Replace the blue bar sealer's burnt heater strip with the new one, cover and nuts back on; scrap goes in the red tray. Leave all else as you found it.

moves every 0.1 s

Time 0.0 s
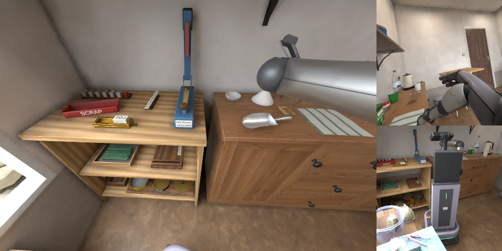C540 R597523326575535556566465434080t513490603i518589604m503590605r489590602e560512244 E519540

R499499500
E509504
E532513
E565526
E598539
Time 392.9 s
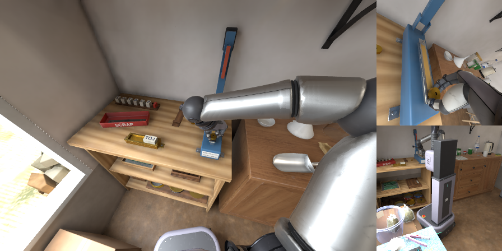C546 R526592327500600500594500535020t512522604i520555605m505555605r492535548e563522280 E493546

R499499500500572500500t502511497i499495498m500495498e442488508
R499499500501563500500t501503500i500499500m500499500e450490503
R498498500501548500500t500499500i500501500m500501500r500500501
R499498500501518500500t500498500i500502500m500502500
R499499500500487500500t500497500i500503500m500503500
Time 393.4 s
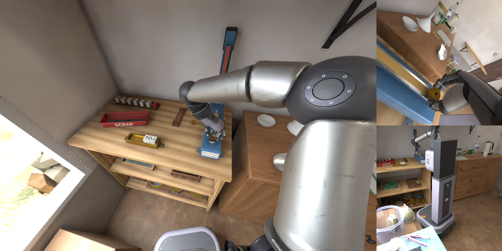C546 R526592327500600500591500459024t512520604i520557605m505557605r492535548e546519283 E493546

R499499500500459500500t500496500i500504500m500503500e513491487
R499499499500441500500m500503500
R499499499500431500500m500503500e536491477
R499499499500427500500t501499500r500499503
R499499499500426500500i500501500r500499505e554502474
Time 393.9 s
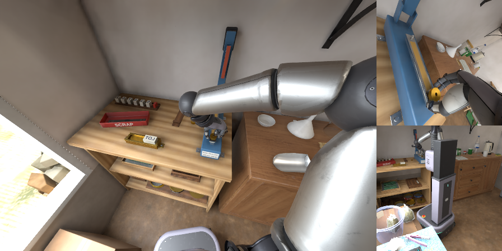C546 R526592327500600500595500532032t512517604i520561605m505561605r492535549e556515275 E493546

R499499499500426500500
R498500499500426500500r500500504e578532482
R498500499500426500500e587555488
R499499499501426500500r500500502e584570488
R500499500501427500500e571575486
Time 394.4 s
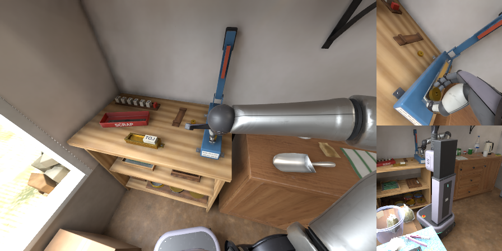C546 R525592327499600498520502598032t513517604i520562605m505562605r492534555e585529268 E493546

R500499500502429500500
R500499500501431500500e536557489
R500499501501433501500
R500499501501433501500t500501500i500498500m500498500
R500499501502438501500t500505500i500495500m500495500
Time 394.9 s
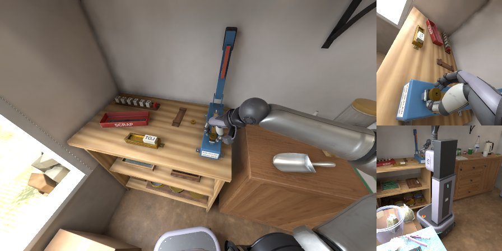C546 R525592326500600498430502572032t513517604i520562605m505562605r492534555e600550265 E493546

R499499501502446501500
R499499500501462501500i500495500m500495500
R498499500501478501500t500504500
Rt500504499i499498499m500498499
Rt501511497i499496498m500496498r500500498
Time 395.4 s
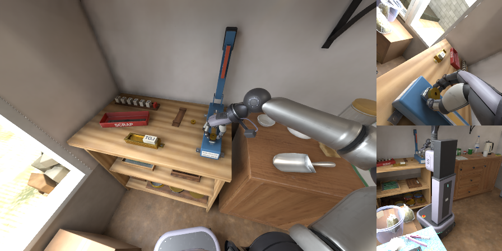C546 R525592327499600500404499528023t513520605i520556605m505556605r492534555e599551268 E493546

Rt501517495i499493498m500494497
R499499500r500500497
R499499500500504499500i499493499m500493498
R499499500500516499500r500500498
R499499500500530499500r500500498
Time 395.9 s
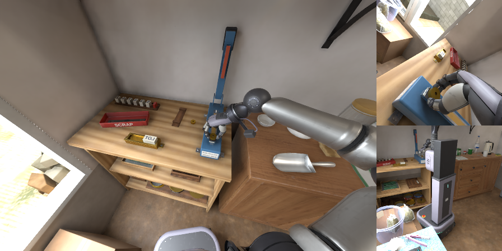C546 R525592327500600500405500533021t513522604i520555605m506555605r492534552e599551268 E493546

R499499499500546500500r500500498e506498485
R499499499500557500500
R499499500500564501500r500500498
R499499500501566501500e486471502
R499499500501569500500
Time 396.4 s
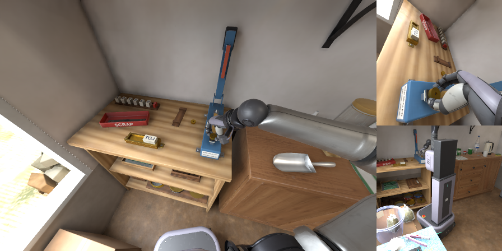C546 R526592327500600499453501588021t512522604i520555605m506556605r492534549e599546264 E493546

R499499500501571500500r500501498
R499499500501574500500e449448524
R499499500502574500500
R499499500502575500500
R499499500501574500500i499493498r500501499e435471529
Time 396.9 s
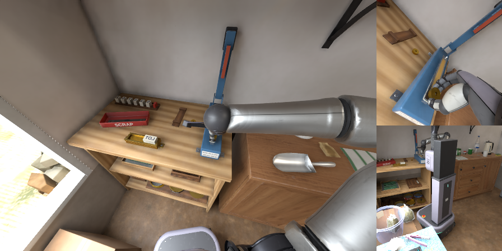C546 R526592327500600499550501587021t512522604i520555605m506556605r492535547e579526273 E493546

R499499500501574500500
R499499500501574499500e446492527
R499499499500574499500e447493521
R499499499500573499500t503514497i499494499m499494498e443490511
R499499499500566500500t501506499i499498499m500497499e443486502
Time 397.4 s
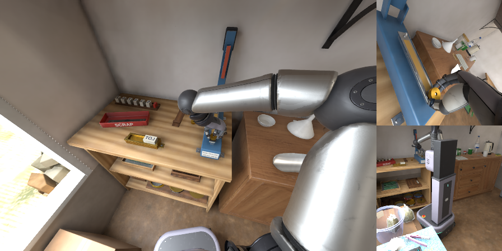C546 R526593326500600499600500500021t512522604i520555605m506556605r492536547e556521282 E493546

R498498500501555500500t500499500i500501500m500501500e451489498
R498499500501537500500t500498500i500502500m500502500
R499500500t500497500i500503500m500503500
R499501499500497500500t500496500i500504500m500504500
R499500499500478500500
